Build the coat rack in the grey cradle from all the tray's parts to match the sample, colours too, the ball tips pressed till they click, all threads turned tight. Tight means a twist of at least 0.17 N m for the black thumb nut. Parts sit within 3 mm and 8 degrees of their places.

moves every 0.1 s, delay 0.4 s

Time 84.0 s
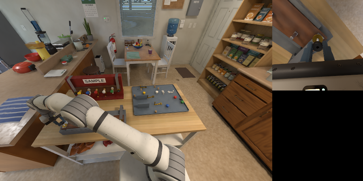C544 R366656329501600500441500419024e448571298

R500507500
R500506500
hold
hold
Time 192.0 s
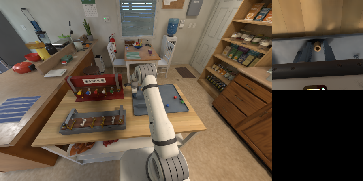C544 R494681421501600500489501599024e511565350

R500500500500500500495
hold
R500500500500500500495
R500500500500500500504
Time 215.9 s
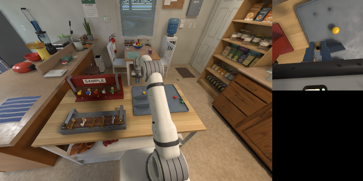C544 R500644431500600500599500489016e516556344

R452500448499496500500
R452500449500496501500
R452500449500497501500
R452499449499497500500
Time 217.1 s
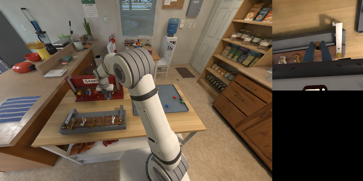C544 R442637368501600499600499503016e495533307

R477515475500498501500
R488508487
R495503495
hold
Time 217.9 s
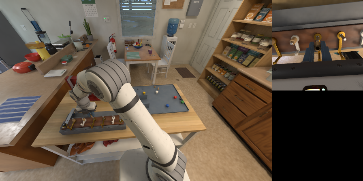C544 R417651341501600499600499509016e479538300

R501507500
R501510500
R500510501
R500511500
R500513500
R500514500
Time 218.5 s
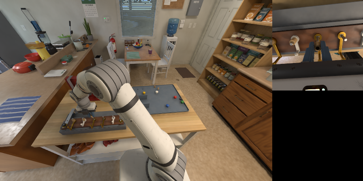C544 R417652341501600499600500509016e479539301

R500513500
R500511500
R500508500
hold
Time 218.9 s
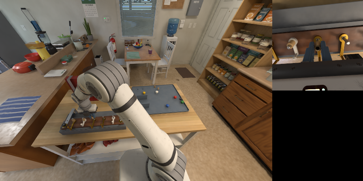C544 R417657341501600499600499509016e477541302

hold
hold
R500500500500500500516
hold
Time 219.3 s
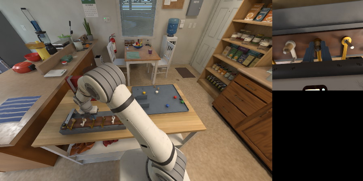C544 R417662341501600499600499509016e475543303

hold
hold
hold
hold
R500498500
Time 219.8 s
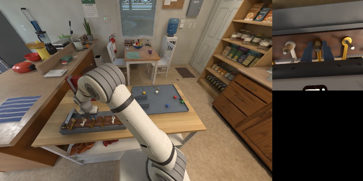C544 R417662341501600499600499509027e475543303

R501493500
R501485500
R500477499
R503476502
R509483506
R521491515
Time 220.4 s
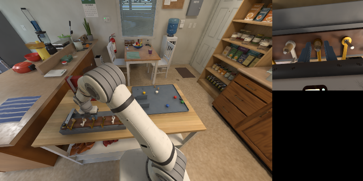C544 R417661341501600499600499509032e476542303

R534497526
R547499535
R555500540
R558499543
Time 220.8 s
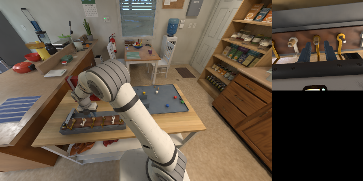C544 R418653343500600499600500509032e480539301

R559499544
R559500543500499499500
R559500543
R559500544
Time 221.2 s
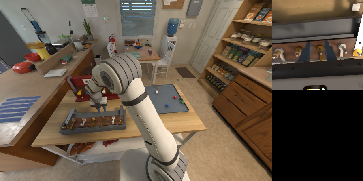C544 R436652355500600499600500509032e489535306

R559500544
R559500544
R559500543
R559500543
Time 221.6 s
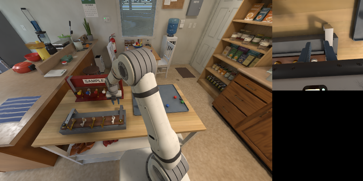C544 R460652373500600498599500510032e500535314

R559500544501500500500
R559500544
R559500544
R558500543
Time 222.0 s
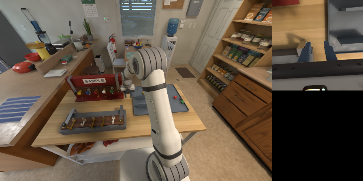C544 R484652391500600498599500510032e510537323

R558501543
R559505543
R559511544501499499500
R558519543
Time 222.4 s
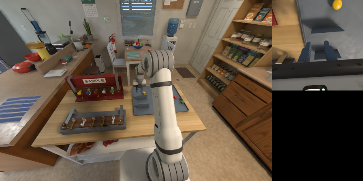C544 R509652409500600499599501510032e521542333

R556527542
R554531540
R551531538
R542526531
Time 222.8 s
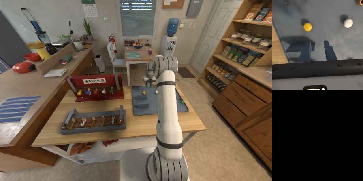C544 R533654427500600499599500511032e532554344

R529518522
R515509513
R505503505
hold
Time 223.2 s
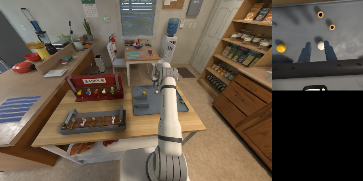C544 R553664441500600499599500511032e544576357

hold
hold
R499505500
R499511501
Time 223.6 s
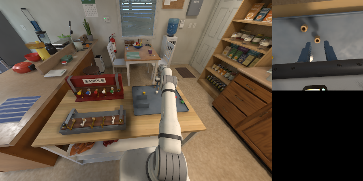C544 R564671450500600499599500511032e548589361

R499519501
R500523500
R500520499
R500511500
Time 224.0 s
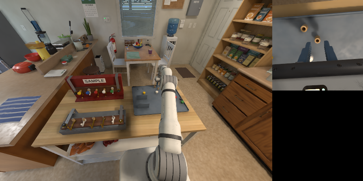C544 R564671450500600500599500511032e548589361

R500504500
hold
hold
hold
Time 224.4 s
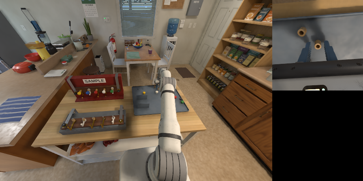C544 R564679450500600499599500511032e548593363

R500499500500500500495
hold
R500500500500500500495
hold
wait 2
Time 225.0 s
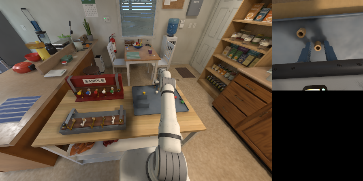C544 R564680450500600500599500511032e548594363

hold
R500499500500500500495
hold
R500500500500500500495
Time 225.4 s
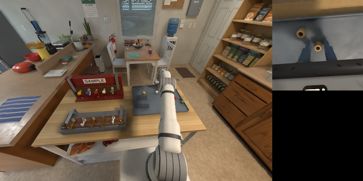C544 R564681450500600499599500511027e548594363

R500500500500500500495
hold
R500499499500500500495
hold
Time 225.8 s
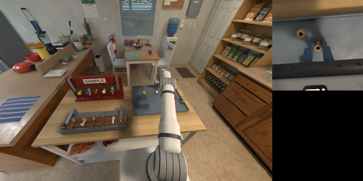C544 R564680450500600499599500511022e548594363

R500500500500500500495
R500500500500500500504
R500497499
R499491498
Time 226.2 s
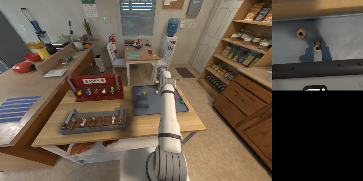C544 R564680450500600499599500511016e548594363

R492482494
R482470486
R471460476
R462454468
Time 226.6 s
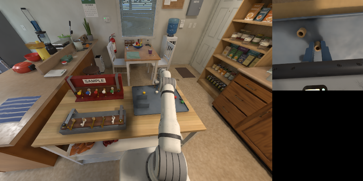C544 R564680450500600499599500511016e548594363

R456456462
R452460459
R449469457
R446479456
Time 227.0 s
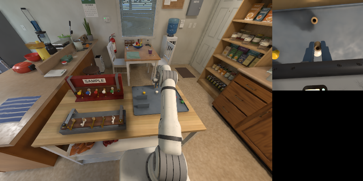C544 R557669444500600500599500511016e544578358

R445489455
R445495454
R445499454
R445500454
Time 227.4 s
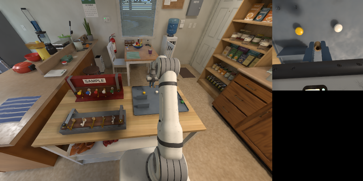C544 R538653428501600500599499511016e534554345

R445500454
R445500454499501501500
R445500455
R445500455
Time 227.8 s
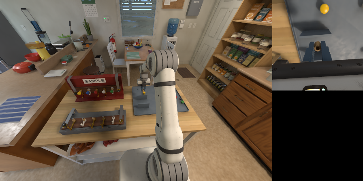C544 R513650407501600500599499511016e524541332

R445500455500500500500
R445500455
R445500455
R445500455
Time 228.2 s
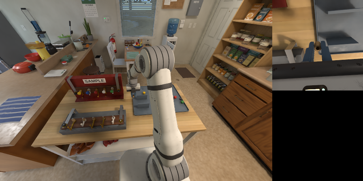C544 R490650388501600500599499510016e514535321

R445500455
R445500455
R447500456
R451501459
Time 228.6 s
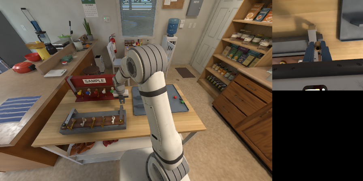C544 R470651372501600500599499510016e505531311

R460502468
R472502478
R484501489
R494500496500501500500
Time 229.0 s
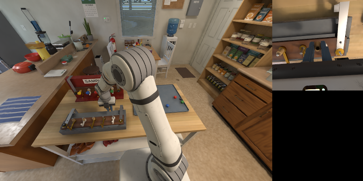C544 R446651351501600500599499510016e496531303

hold
hold
R500500500
hold
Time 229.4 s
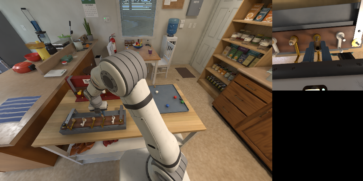C544 R436651343501600500599499510016e490532299

R500502500
R500505501
R500508501
R500510500
R500511500
R500512500
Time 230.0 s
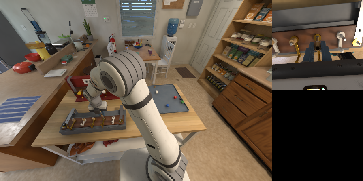C544 R435652343501600500600499509016e490532299

R500513500
R500513500
R500512500
R500510500
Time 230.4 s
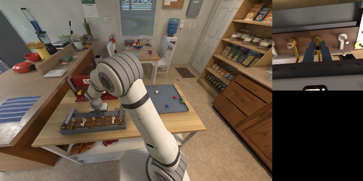C544 R435656343501600500600499509016e488534301

R500506500
hold
hold
R500501500500500500516
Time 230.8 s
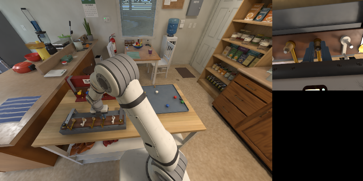C544 R435661343501600500600499509016e485536303

hold
hold
hold
hold
hold
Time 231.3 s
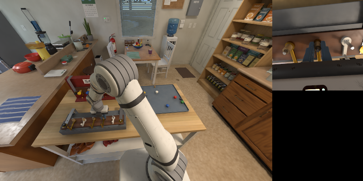C544 R435662343501600500600499509016e485536303

R500497500
R500492500
R500485500
R500477500
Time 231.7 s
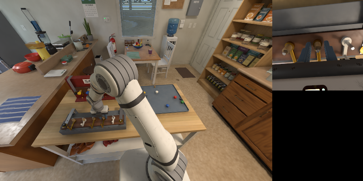C544 R435662343501600500600499509032e485536303

R503477502
R508482507
R518490517
R530496529
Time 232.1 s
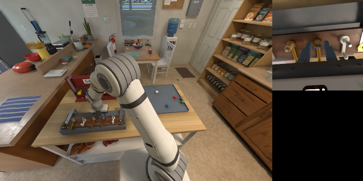C544 R435658343501600500600499509032e486535302

R542499540501500500500
R549500547
R551500550502499500500
R552500550
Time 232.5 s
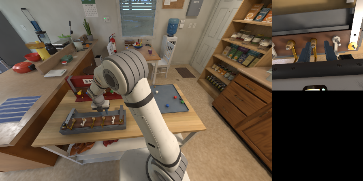C544 R439652347501600500600499509032e491532301

R552500550502500500500
R553500551502500500500
R553500551502500500500
R553500551502500500500
